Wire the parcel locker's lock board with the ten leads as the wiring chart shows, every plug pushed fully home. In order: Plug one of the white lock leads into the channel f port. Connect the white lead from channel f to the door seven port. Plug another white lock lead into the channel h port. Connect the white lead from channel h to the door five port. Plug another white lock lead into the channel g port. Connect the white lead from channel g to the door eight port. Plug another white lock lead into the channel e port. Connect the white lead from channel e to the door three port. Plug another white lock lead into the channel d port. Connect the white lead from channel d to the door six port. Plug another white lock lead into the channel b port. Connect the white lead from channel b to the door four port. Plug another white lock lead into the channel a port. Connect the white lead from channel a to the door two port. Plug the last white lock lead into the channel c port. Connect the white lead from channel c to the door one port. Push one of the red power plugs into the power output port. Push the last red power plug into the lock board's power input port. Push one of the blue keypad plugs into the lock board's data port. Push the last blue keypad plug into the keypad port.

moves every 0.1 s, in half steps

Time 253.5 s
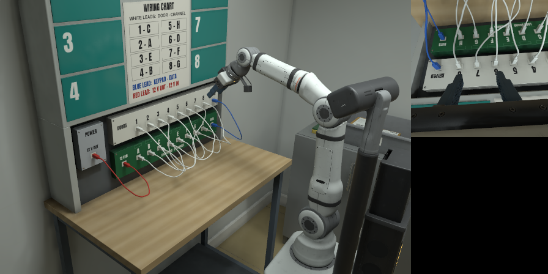C524 R509614614449575542437500423057e599596527

R466480394496500499504
R465482393
R466482394498500499500
R469482392
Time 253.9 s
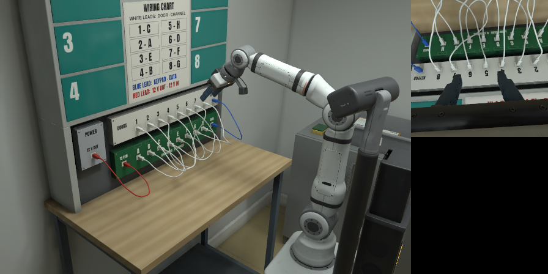C524 R503610593450576542436500423060e605596522

R468482394498502499500
R470482397
R471484406
R476488426
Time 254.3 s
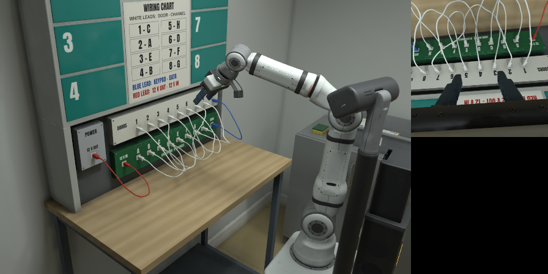C524 R497607573451576542435500424060e607597522

R483492450
R491496476498498499500
hold
hold
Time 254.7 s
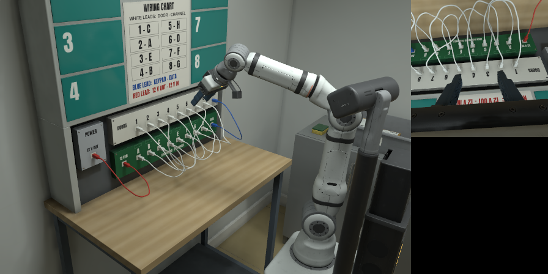C524 R496606568451577541436500423060e607597522

R500500500
hold
hold
R500500500
